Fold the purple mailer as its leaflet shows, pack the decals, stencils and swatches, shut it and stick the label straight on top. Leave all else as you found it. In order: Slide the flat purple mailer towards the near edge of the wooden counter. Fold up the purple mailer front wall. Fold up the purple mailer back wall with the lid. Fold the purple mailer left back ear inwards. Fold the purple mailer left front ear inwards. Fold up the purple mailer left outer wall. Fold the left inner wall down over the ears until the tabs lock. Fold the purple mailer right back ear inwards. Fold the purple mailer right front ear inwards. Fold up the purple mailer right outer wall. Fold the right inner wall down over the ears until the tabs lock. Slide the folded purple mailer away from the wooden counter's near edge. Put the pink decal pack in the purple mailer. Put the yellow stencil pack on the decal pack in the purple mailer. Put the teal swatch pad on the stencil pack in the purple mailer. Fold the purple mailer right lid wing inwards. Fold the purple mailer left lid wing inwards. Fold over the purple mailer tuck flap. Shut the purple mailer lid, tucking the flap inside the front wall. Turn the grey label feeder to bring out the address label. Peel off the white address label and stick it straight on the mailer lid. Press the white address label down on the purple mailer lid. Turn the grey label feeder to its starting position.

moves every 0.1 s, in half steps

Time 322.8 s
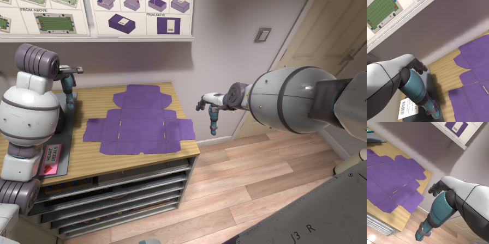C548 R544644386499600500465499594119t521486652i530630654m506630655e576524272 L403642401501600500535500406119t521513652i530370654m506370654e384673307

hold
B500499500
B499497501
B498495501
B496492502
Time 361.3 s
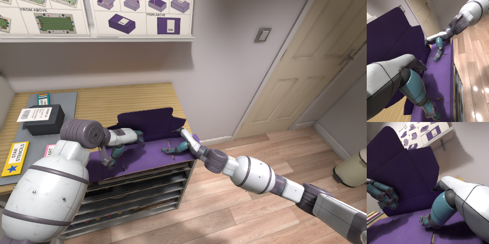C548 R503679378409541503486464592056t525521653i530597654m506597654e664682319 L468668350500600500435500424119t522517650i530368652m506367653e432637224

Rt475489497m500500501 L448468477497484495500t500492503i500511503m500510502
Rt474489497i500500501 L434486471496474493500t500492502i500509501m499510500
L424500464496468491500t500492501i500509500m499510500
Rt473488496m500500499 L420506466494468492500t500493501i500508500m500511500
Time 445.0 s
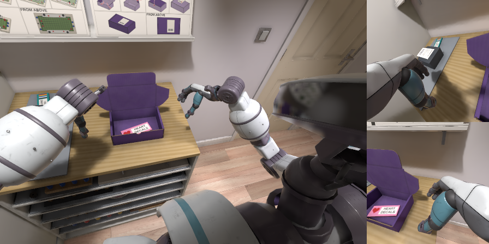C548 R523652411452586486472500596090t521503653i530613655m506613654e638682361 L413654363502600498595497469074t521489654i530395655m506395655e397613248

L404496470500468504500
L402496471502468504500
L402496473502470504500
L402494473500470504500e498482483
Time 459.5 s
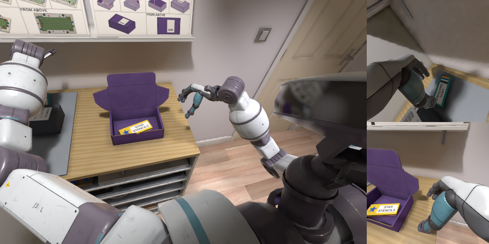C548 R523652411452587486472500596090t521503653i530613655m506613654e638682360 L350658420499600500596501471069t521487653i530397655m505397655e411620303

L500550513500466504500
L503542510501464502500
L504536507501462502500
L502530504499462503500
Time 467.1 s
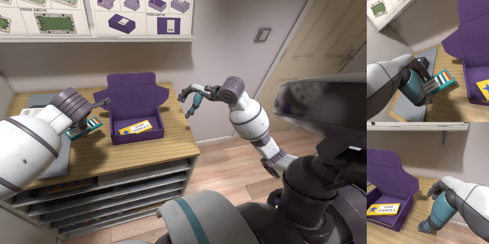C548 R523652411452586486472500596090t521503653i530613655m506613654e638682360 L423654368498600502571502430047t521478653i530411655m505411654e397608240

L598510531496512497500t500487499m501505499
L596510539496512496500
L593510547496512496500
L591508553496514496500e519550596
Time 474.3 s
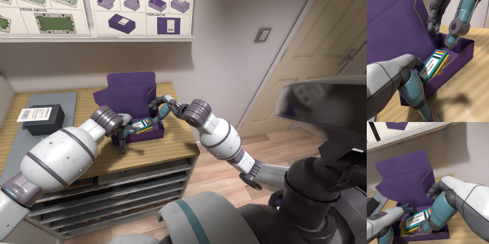C548 R485655398429570500500500600088t521503653i530608655m506613654e611691351 L460682382504600496504496400119t521527644i530357646m506357647e402630257

R468502521500512500500i501503500e483474538 Lm501495500
R475502521499506498500e488478530
R480504523499502498500i501504500e496480529
R487504522i500504500e504480527
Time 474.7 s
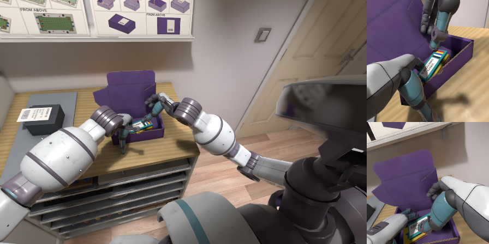C548 R480655402430571504506500600089t521503653i531610655m506613654e609686358 L460683382504600496504495400119t521527644i530357646m506356646e402630257

R501502506500498500500e513490513
R514502488500496500500i500504499
R521502480500494500500e519516479
R526502485500490500500e525516479
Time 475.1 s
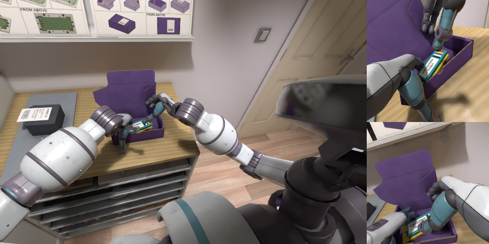C548 R482655400429571503504500600090t521503653i531613655m506613654e612686358 L460683382504600496504495400119t521527644i530357646m506356646e402630257

R529504490500488500500e537508493 Lm501497501
R531504496498488501500i499501500e546500502
R531502500498486501500
R531500504500486500500
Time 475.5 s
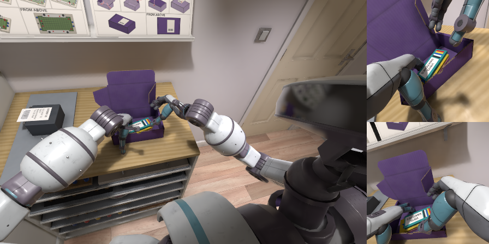C548 R488655397429571497496500600090t521503653i530614654m506613654e621687357 L460683382504600496504495400119t521527644i530357646m506356646e402630257

R530504507500486500500
R530504510498486501500
R526504516497488499500 Lm501497501
R524502521499488498500i500499500
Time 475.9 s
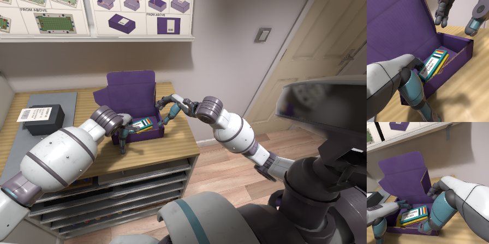C548 R496655398430571489485500599091t521503653i529614654m506613654e631685358 L460683382504600496504495400119t521527644i530357646m506356646e402630257

R522502522500488500500
R522502522498490501500
R514504515498494501500
hold
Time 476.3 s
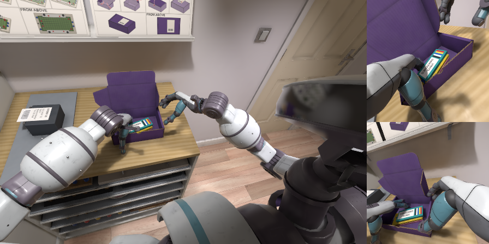C548 R501655401431571484478500597090t521503653i529613654m506613654e638682360 L460683382504600496504495400119t521527644i530357646m506356646e402630257

hold
hold
hold
Lm501498501
R496506506
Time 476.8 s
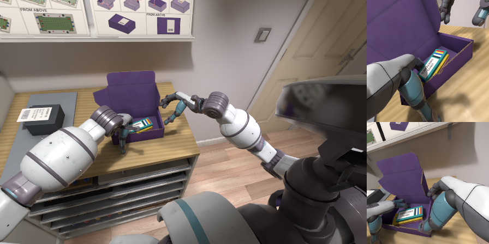C548 R501655401431570484477500597090t521503653i529613654m506613654e638682360 L460683383504600496504495400119t521527644i530357646m506356646e402630257

hold
hold
hold
Rt500497500i501502500m500503500 L501476497t500498501i500503502m500501502
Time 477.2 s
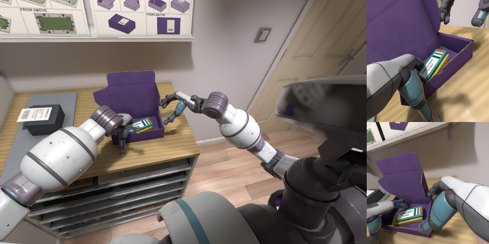C548 R501655402431570484478500597090t521503653i529613654m506613654e638682360 L460682382504600495504495400119t521527644i530357646m506356647e402630257

R500502500501500497500t500494500i501506500m500506500 L504432494t500494503i500507504m500506504
R509494478503498492500t500491500i500511500m500509500e508488512 L503398496t500491506i500510506m500510506e490460521
R518488451504494487500t500491500i500509500m500510500 L499394489496500496500t500490506i500511506m500511506
R521484438504492482500t500490498i500508499m500511500 L474410484501496488500i500511505m500511504
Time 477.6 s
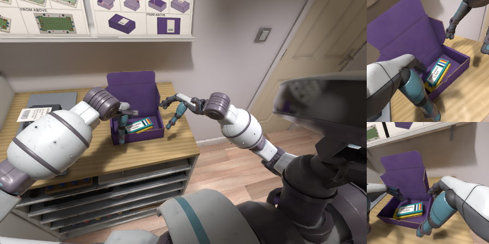C548 R503654395436575484475499597113t521491653i530625654m505624655e639681362 L460662380507599491504491400119t521517650i530369653m506367654e400623260

R517486440504492480500t501490496i500509497m500511498 L439436477504492478500t500493503i500511503m500511502
R502490450504490478500t500490495i500510495m500511496 L400462470509488464500t500492502i500509501m500511500
R487496457506486477500t500489494i500511494m500510494 L373482465513484453500t500490502i500509500m500511500
R475500468505484475500t500488494i500510494m500510494 L364490465514482453500t501489501i500504500m500510500
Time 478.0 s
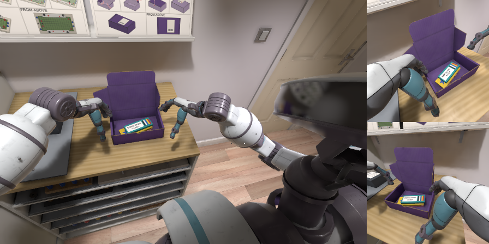C548 R504653385450585483467499595119t521478647i530638649m505638649e635676367 L439655374534594500511495401105t521507653i530382655m506382654e397610239

R466502477506484472500i500507496 L371492471515482454500t501489501i500504500m500505500
R458504483508482471500t502495498e429456551 L393494496514482462500t500494499i500504500m500503500
R452506484507480470500t501498499 L416498529512484470500t500505499i500501500
R450508485507480470500t499501500 L446504563507486479500t500495501i500507501m500505500
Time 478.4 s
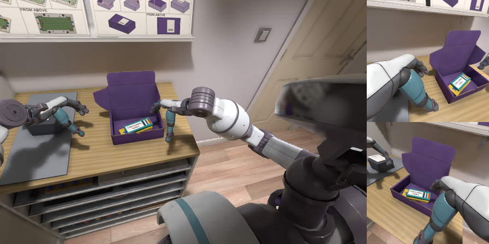C548 R497654381470594483457502590119t523471644i530643646m505643647e620668377 L420652375556582512521500402094t521500654i530385655m506386654e398603228

R446508487507480470500 L472506588504488485500t500498500i500501500m500501500e497564571
R434508506507484470500 L500508589504490489500t500499499e500560576
R420512529508492471500e407430538 L524510575504492489500t500501499e504548561
R429528538506498477500e438422542 L550516551504494489500t500498500i500502500m500501500
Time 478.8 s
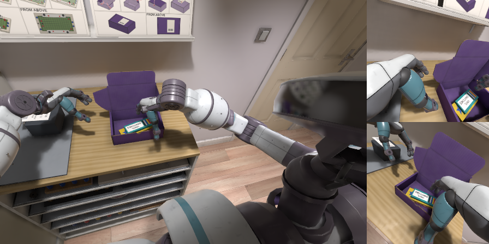C548 R481657383496599487448509585119t521473644i530643646m505643647e600656385 L420654394564574519528500404091t522498653i530387655m506387654e398615243

R448550535504500485500e474432538 L569522530503498487500t500488501i500509500m500504500
R472570525e502474517 L556518514503500492500t500501500i500499500m499500500
R492582515e520514495 L525506505t500503499i500496500m500498500
R502584508
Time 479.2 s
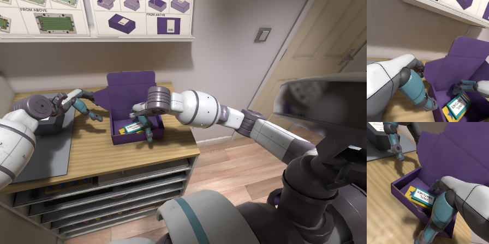C548 R476672388502599488449511585119t521473644i530643646m505644647e597649390 L429656397567571520528500404089t521497653i530387655m506387654e399619246

R500576504501500502500 L499498498502500499500
R499564503
R500546500 L499500498
R502532499 L504500485
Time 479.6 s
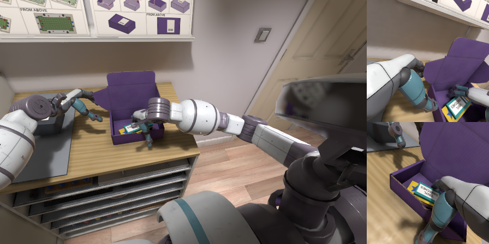C548 R475681389500600490449508585119t521473644i530643646m505643645e600654386 L429656397568571520528500404091t521497653i530387655m506387654e399619246

R503528501 L505504466
R501526502492500497500m501501502 L509504460
R501524502 L518504460499498498500i500501500
Rm502501503 L529504468497494499500
